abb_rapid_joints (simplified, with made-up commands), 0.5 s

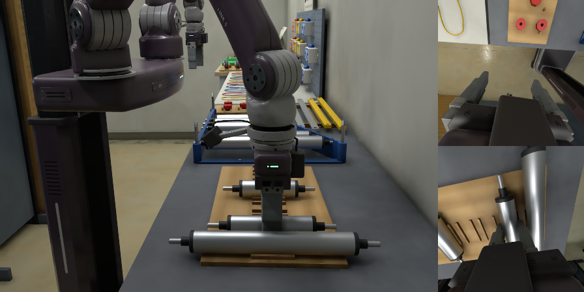R joints 35 49 20 77 0 34 -42, 439 -453 29, 0 0 -100, 12 -99 0, 31. L joints 89 15 23 105 0 38 -89, 68 546 170, 0 0 -100, 0 -100 0, 94. Torso joints 706. Base. Camera 489 -1042 325, -20 94 -28, 98 20 -3
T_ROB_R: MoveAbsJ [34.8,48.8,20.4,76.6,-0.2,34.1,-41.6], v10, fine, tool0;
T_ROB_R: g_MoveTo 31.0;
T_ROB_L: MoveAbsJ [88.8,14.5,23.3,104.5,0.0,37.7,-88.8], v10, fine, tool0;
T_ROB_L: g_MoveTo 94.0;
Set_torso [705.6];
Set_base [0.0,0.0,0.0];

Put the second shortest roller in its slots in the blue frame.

T_ROB_R: MoveAbsJ [30.2,36.9,23.3,87.7,-0.3,32.1,-36.8], v150, fine, tool0;
T_ROB_R: g_MoveTo 0.1;
Set_base [-0.1,0.0,0.0];
